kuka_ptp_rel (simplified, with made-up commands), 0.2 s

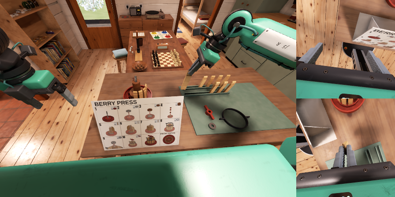R joints 100 63 -82 116 -71 84 -23, 510 -245 321, 8 34 -94, 98 -21 1, 7. L joints 111 72 -81 137 -64 104 -110, 349 298 337, 0 0 -100, 1 -100 0, 110. Torso joints 633. Base. Camera 129 -6 617, 61 -5 -79, -8 -100 0

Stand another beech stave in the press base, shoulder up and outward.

R: PTP_REL {A1 0.41, A2 -5.37, A3 -0.10, A4 3.58, A5 -2.79, A6 -2.84, A7 12.28}
R: GRIP(0.3)
